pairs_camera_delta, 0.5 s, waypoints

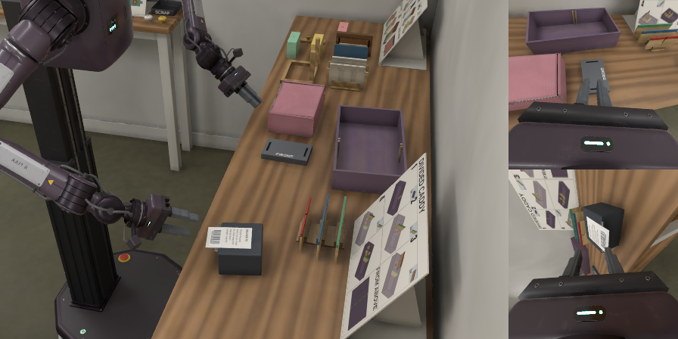R -160 136 1465, 86 23 45, -47 70 54, 43. L 7 -216 1901, 73 69 4, -46 53 -71, 13. Base. Camera 1984, 0 -80 -60

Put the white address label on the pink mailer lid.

R: position x=+6 y=+5 z=+12 grip=+1 | L: position x=+0 y=+0 z=+0 rotation rx=-0.1 ry=+0.0 rz=+0.0 | base forward=+0 left=+1 turn_left=+0.0
